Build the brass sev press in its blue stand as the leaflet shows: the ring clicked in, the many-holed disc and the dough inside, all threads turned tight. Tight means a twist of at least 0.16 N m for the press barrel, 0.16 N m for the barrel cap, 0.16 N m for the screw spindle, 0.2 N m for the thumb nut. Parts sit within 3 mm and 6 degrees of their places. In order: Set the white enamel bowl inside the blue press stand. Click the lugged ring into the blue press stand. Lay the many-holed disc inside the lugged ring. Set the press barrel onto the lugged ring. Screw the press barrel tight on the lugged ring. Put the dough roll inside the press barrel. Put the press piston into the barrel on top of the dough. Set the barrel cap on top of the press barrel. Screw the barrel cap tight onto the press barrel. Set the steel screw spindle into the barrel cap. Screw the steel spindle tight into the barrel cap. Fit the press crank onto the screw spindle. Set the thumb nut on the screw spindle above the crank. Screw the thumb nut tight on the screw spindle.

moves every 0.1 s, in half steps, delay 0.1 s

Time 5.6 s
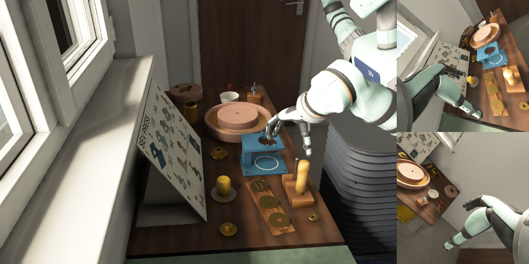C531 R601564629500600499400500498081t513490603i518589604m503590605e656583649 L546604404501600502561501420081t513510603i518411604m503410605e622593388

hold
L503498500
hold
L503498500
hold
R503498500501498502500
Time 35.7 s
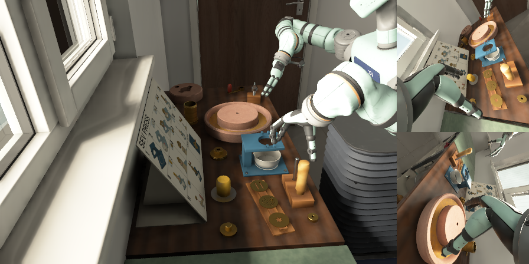C531 R561632545460591508465492407081t512483600i518596601m503596602e602594635 L547605402500600500559500419081t513510603i518411604m503410605e624593388

R479458601492516473500
R479458601492516473500
R480458599492514473500
R482462595492512475500
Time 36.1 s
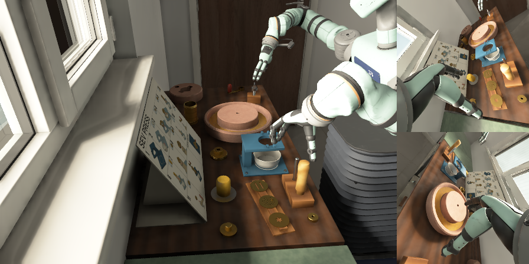C531 R557624566480598505454495412081t512483600i518596601m503596602e620586644 L547605402500600500559500419081t513510603i518411604m503410605e623593388

R484466588493512477500
R487472567494510481500
R491480545495506488500
R497488524499504496500
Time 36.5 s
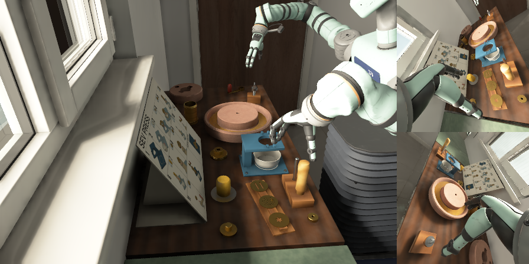C531 R554618584497600500446499416081t512483600i518596601m503596602e626583645 L547605402500600500559500419081t513510603i518411604m503410605e623593388

hold
hold
hold
B501500500
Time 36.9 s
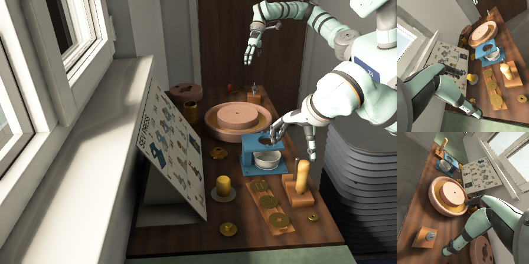C531 R554617587499600500445499417081t512483600i518596601m503596602e627583645 L547605402500600500559500419081t513510603i518411604m503410605e623593388

B509500501
B522500502
B536499502
B544499503
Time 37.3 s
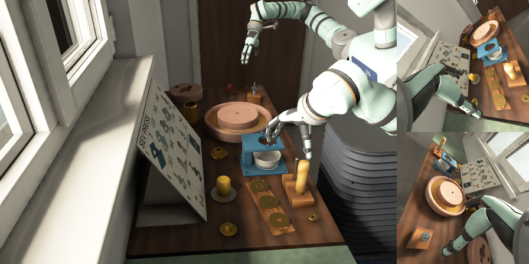C531 R549616586499600500445499416081t512483600i518596601m503596602e622583645 L543604401499600500559501420081t513510603i518411604m503410605e619593388

B546500503
R503496500 B542500503
B531499502
B516499501
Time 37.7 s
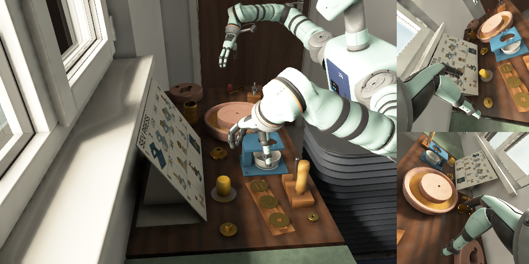C531 R526617585500600500446500416081t512483600i518596601m503596602e602583645 L522605400501600500560500420081t513510603i518411604m503410605e601593387

hold
hold
hold
hold
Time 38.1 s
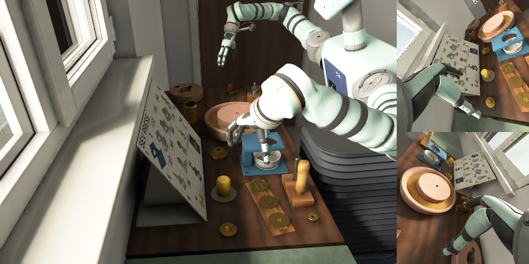C531 R527616585499600500446499416081t512483600i518596601m503596602e599582645 L522604400499600500560500420081t513510603i518411604m503410605e598593387

hold
hold
R506494500500500500500
R507494502
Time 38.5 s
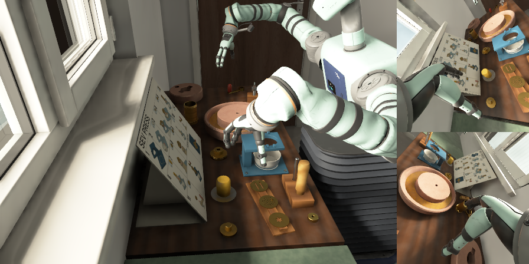C531 R525617585499600500446500416081t512483600i518596601m503596602e598583645 L521605400500600500560500420081t513510603i518411604m503410605e597593387

hold
R500498500
Rt500501500i500499500
Rt500502501i500497501m500499500
